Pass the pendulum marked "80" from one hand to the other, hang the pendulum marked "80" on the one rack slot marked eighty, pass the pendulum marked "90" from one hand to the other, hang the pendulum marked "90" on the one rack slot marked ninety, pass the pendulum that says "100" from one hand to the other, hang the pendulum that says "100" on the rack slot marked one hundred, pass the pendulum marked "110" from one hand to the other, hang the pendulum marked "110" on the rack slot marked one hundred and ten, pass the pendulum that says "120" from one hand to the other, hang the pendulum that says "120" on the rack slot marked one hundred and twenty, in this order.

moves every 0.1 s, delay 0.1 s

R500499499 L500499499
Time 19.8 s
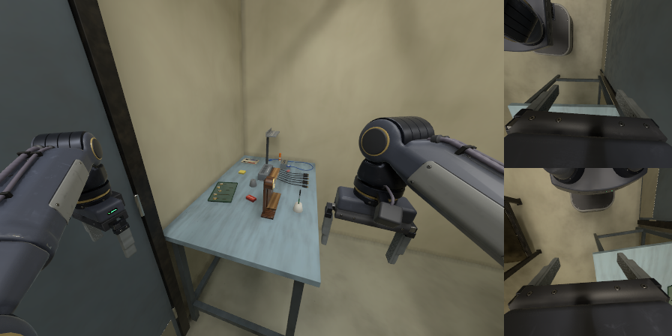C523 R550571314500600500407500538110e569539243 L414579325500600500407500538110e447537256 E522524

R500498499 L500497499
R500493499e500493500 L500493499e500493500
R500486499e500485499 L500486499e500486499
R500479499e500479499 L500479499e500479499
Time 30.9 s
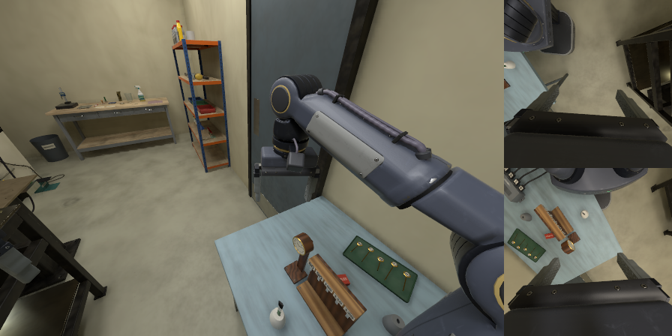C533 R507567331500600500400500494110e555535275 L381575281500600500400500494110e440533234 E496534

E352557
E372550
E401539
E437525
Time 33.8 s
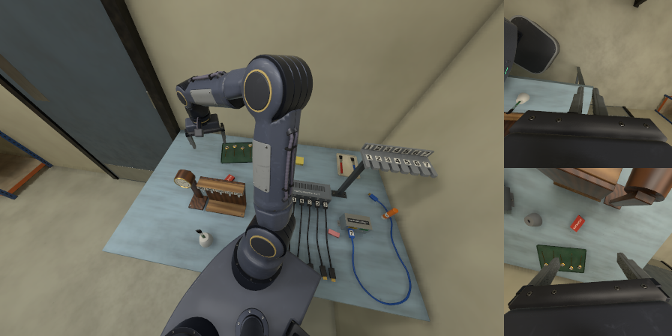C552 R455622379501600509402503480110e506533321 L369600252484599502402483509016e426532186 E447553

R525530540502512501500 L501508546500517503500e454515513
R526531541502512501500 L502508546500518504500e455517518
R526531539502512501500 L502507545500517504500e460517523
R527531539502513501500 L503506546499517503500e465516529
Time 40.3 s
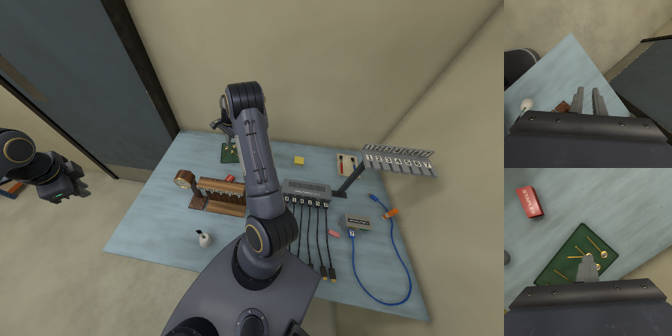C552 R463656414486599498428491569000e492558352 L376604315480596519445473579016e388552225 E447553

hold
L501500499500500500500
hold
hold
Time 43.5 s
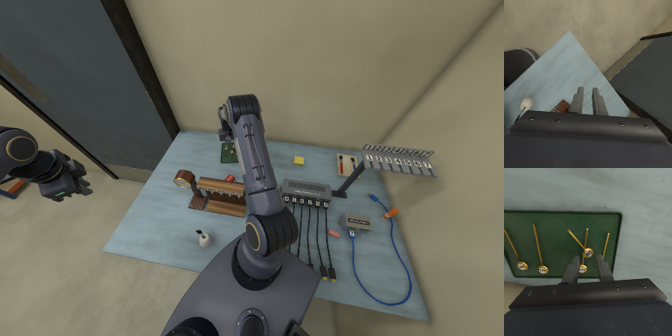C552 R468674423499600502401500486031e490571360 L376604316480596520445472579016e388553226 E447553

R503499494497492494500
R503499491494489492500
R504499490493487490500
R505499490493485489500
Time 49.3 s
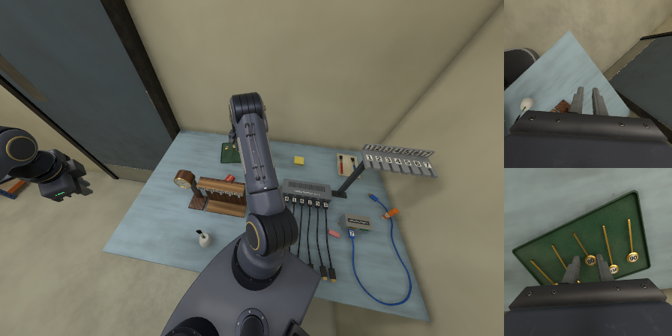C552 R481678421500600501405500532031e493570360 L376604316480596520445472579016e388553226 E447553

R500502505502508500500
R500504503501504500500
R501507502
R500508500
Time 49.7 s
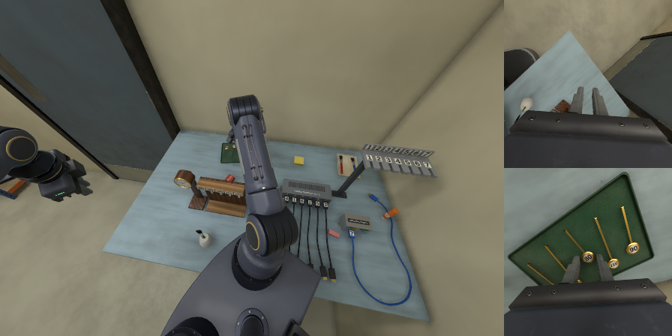C552 R481680424501600502409500542031e491573361 L376604316480596520445472579016e388553226 E447553

R500504499
hold
hold
R500499499500500500469
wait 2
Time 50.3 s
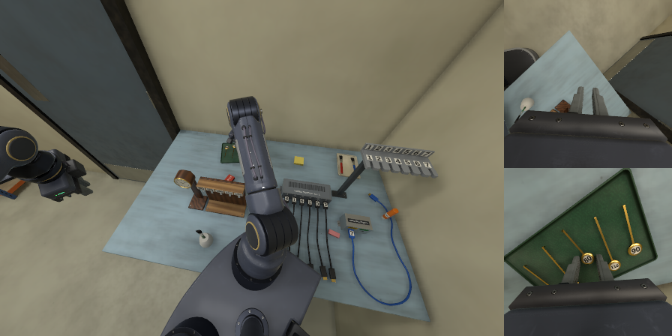C552 R480681424501600502409500542031e491574362 L376604316480596520445472579016e388553226 E447553

hold
hold
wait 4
R500490498 L498498499500501500500
R498479497500502501500 L496498500
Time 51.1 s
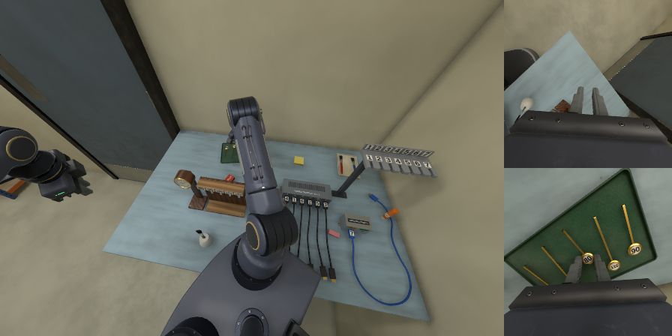C552 R480681424501600502409500542023e491574362 L376604316480596520445472579016e388553226 E447553

R488467490499507504500 L494497502500502500500
R476462482497513506500 L493496505500504500500
R466461475495516508500 L493495510501505500500
R461464471494517508500 L495495514501505500500
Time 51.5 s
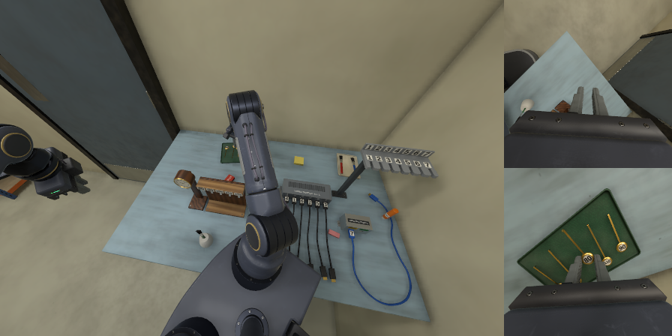C552 R476670421497600501414497550023e491566357 L374603317481596520448473581016e387554227 E447553

R458466468494517509500 L499497517501505500500
R458469467495517509500 L502498517500506500500
R458472467495517508500 L505500517500506500500
R456473465495518508500 L506500517500506500500
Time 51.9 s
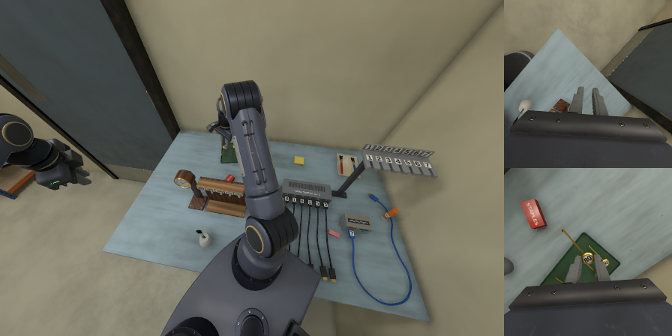C552 R457655407482598495431491572023e489553347 L373602325483596522455473585016e387557235 E447553

R456475465495517508500 L507502516501505500500
R455475464495518509500 L508503516501506500500
R457477464495517509500 L509503515501506501500
R457478463495517509500 L509504515500505501500
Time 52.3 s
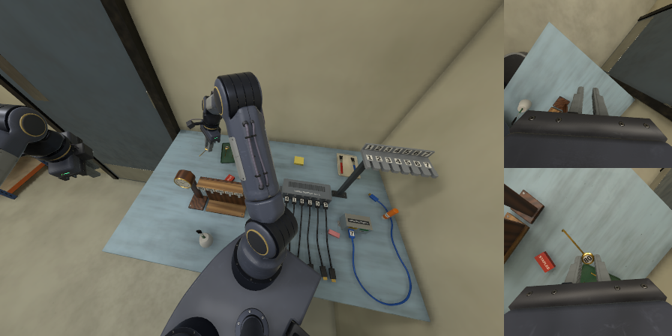C552 R441647395472596494450490586023e489547340 L376603331485596523461473588016e388559240 E447553

R457478462495517509500 L510505515500505500500
R457478462495517509500 L510506514501506500500
R458478461495518509500 L510506513501506500500
R459479460495518509500 L509506511501505500500e499510512
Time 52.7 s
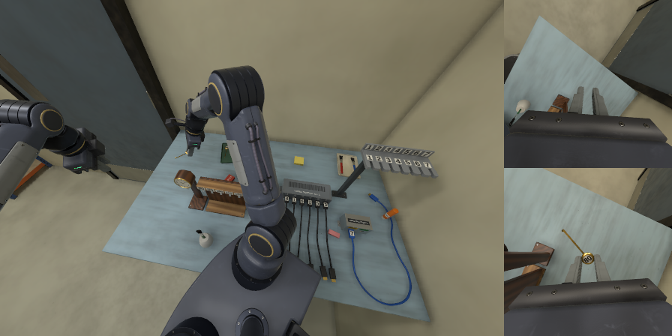C552 R423638381459591497473492596023e488541331 L380605338486596525468472591016e390561246 E447553

R461479460495517508500 L508505510500504500500e500509511
R462479459495517508500 L507505508500504500500
R464477458495517509500 L506503506500503500500
R469477460495516508500 L504503504501502500500
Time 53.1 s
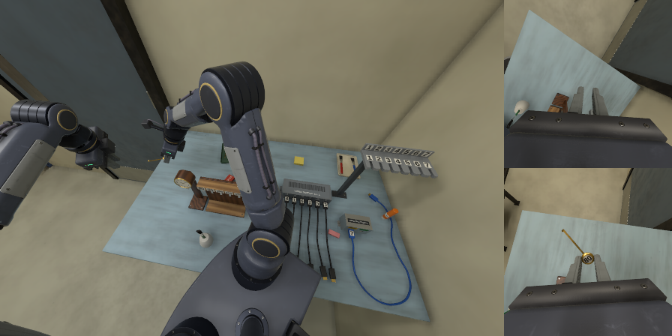C552 R405629363447585503502498600023e488535319 L383608343488596526475472593016e390564251 E447553

R477480467496513507500 L504502503
R485485476497509505500 L504502502500502500500
R494492488 L502500501500501500500
R498496495
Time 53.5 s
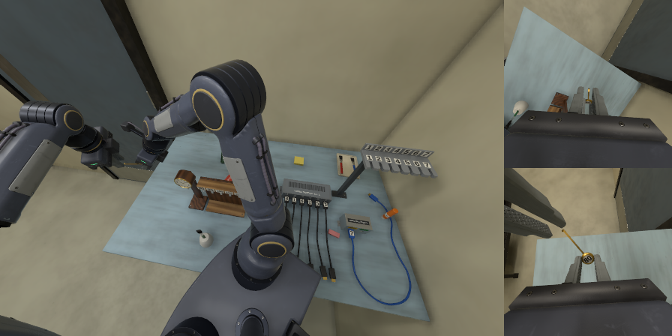C552 R396622352441580508518503598023e488533313 L384609345489596526477472593016e391565252 E447553

R501499499500500500500 L501499499
hold
R501499499
hold
hold
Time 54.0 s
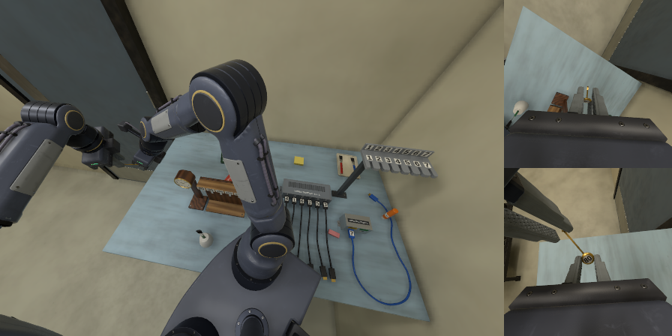C552 R396622351441580508519504598023e488533312 L385609345489596526477472593016e391565252 E447553

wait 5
L504506502
L507513505
L507516505
L503513503
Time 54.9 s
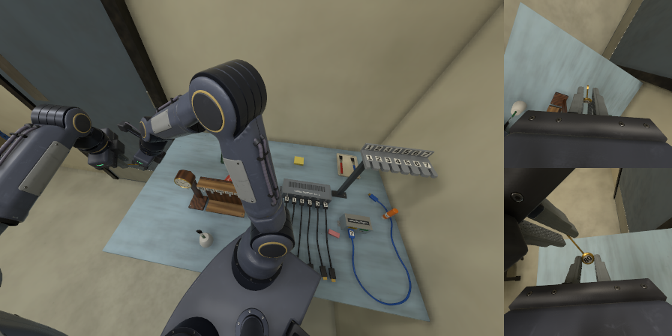C552 R396622351441580508519504598023e488533312 L386613346489596526477472593016e391566253 E447553

R501499499 L501507501
hold
L501499499500500501500
hold
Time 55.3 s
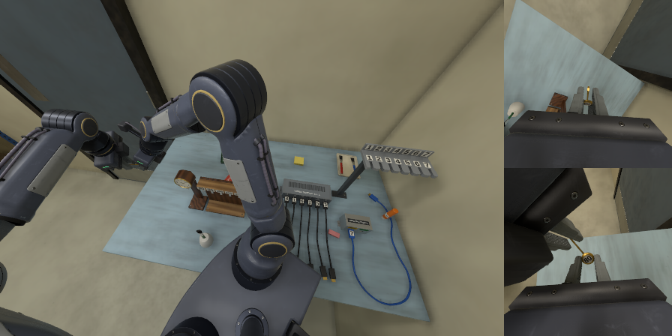C552 R396622351441580508519504598023e488533312 L387616347489596526477472593016e390567254 E447553

L501499499500500500484
hold
hold
hold
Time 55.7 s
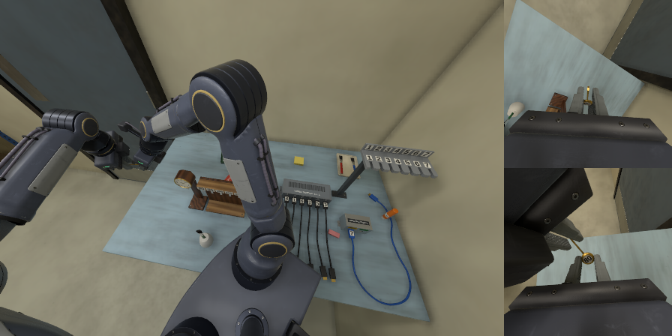C552 R396622351441580508519504598023e488533312 L387616347488596526477472593015e391567254 E447553

hold
hold
R501499499501500500500
hold
hold
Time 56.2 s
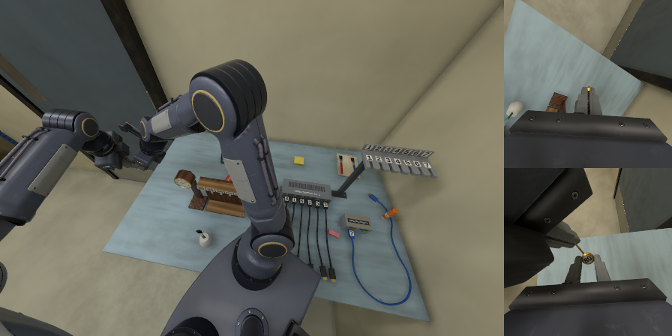C552 R396622351441580508519504598023e488533312 L387616347488596526477472593002e391567254 E447553

hold
R500500499500500500517
hold
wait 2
R501499499
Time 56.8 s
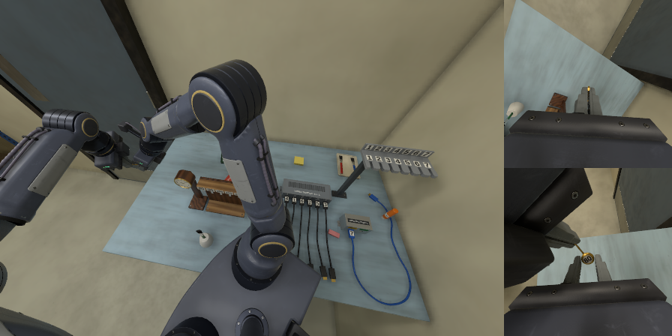C552 R396622351441580508519504598033e488533312 L387616347488596526477472593002e391567254 E447553

hold
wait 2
R505491499
R510484500501499500500 L500500498500501501500
R518485509502495497500 L502501493501504503500
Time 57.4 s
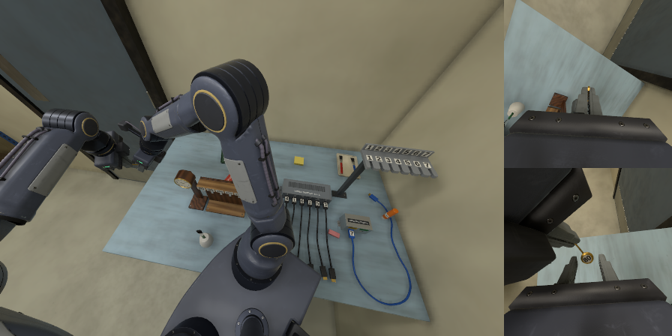C552 R397620351441580508519504598040e489532311 L387616347488596526477472593002e391567254 E447553

R524493520503491494500 L504504487502509505500
R528506532504488492500 L507506482504513507500
R529517539504486491500 L510508480505516509500
R529525542504484490500 L515508480505517510500e490493471
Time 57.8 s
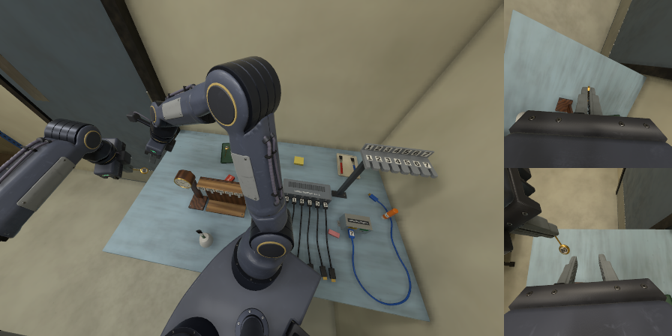C552 R408621363448585504503498600040e492533317 L389618341484593533496466594002e387563244 E447553

R529526541504484491491 L517508482504517509500
R530527541505484491500 L519509482504518509500
R530526540505485491500 L520508484505518509500
R531527540505485490500 L521508484505518510500
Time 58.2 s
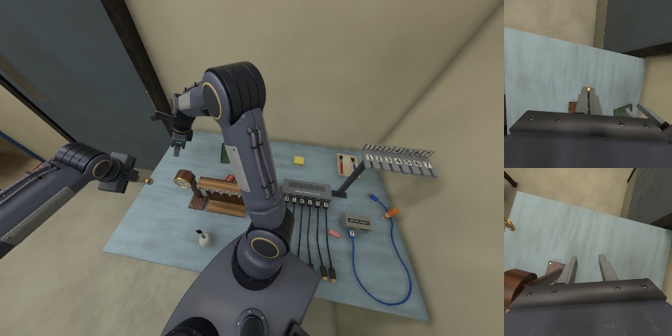C552 R418630377458591499483494598040e488537324 L395621335481589542521462590002e385561237 E447553

R531527541505485490500 L522508486505517510500
R530527540505485491500 L523509487505517509500
R531528540505484490500 L523509487505517509500
R530527538505485491500 L523508488504517509500e498498491
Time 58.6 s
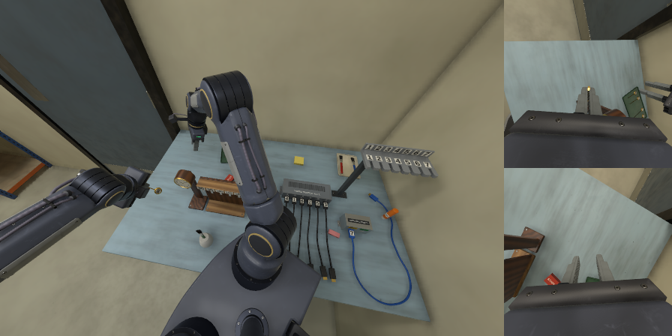C552 R431641394471596497461491592031e483546335 L404625330481583553547460579002e385557230 E447553

R531527538505485491500 L524508489504517510500
R532529539505485490500 L525509490505518510500
R531529538505485490500 L525509491505517509500
R530530537505485491500 L524509491505517509500
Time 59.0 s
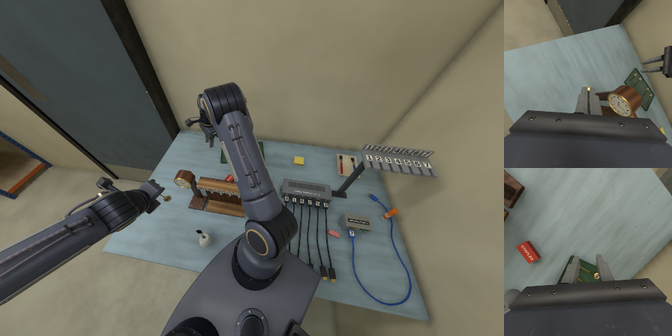C552 R443653410485599498441493580031e480557346 L414629326484576563570464562002e385556227 E447553

R531532536505484491500 L525509491505518510500
R528533533505485491500 L525509492505517509500e496507504
R526534530505486491500 L526510493505517509500e494510507
R518527522504489493500 L526511495505517509500e494511510
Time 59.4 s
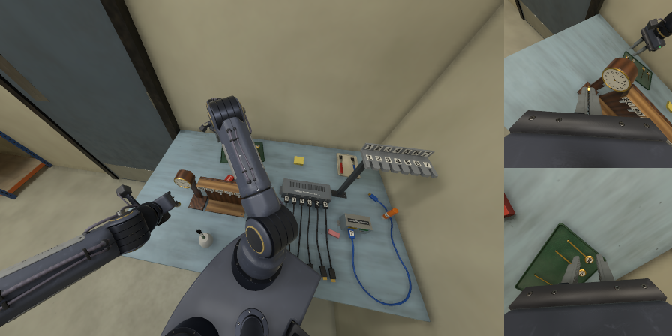C552 R456667425498600502424497565031e478571356 L424633323491570571587471540002e385556227 E447553

R512520514503493495500 L527511495505518510500e495512513
R506510506503496498500 L527511496505518510500e494514515
L526511498505517510500e494516517
L526513501505517510500e495517520
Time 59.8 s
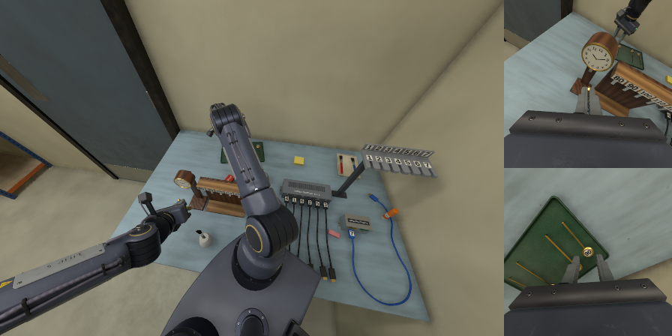C552 R460675430504600506418500558031e478580360 L434638321500564577597482515002e382561232 E447553

L524513503504517509500e496519520
L522513507504517509500e496519519
L518513509504515508500e498518518
L513511509504511506500
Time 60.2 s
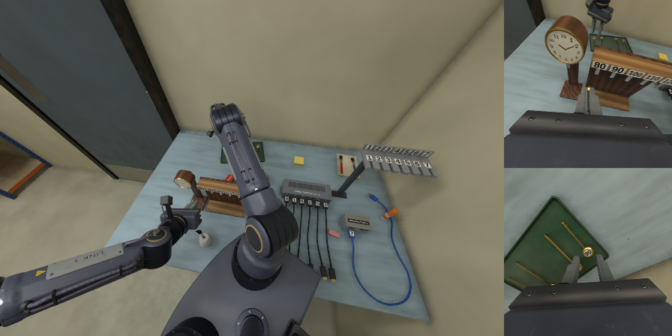C552 R460674430503600506418499558031e478579360 L444643324510560579599495491002e381568240 E447553

L509508509502507504500
L505505508501503502500
L503504506
R500499499 L501502503
